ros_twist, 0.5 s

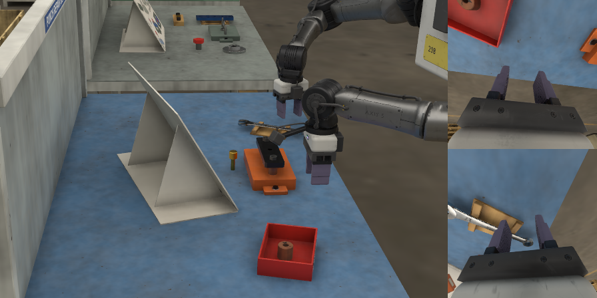R 381 -335 53, 0 0 -100, -99 -10 0, 46. L 562 268 140, -1 0 -100, -21 -98 0, 46. Base. Camera 1174 1531 787, -27 -88 -39, -96 29 2

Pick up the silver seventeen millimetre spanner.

right_twist: {linear: {x: 0.035, y: 0.019, z: 0.016}, angular: {x: 0.00, y: 0.00, z: 0.49}}
right_gripper: {position: 0.046}
left_twist: {linear: {x: 0.000, y: 0.000, z: 0.000}, angular: {x: 0.00, y: 0.00, z: 0.00}}
left_gripper: {position: 0.046}
cmd_vel: {linear: {x: 0.000, y: 0.000}, angular: {z: 0.000}}
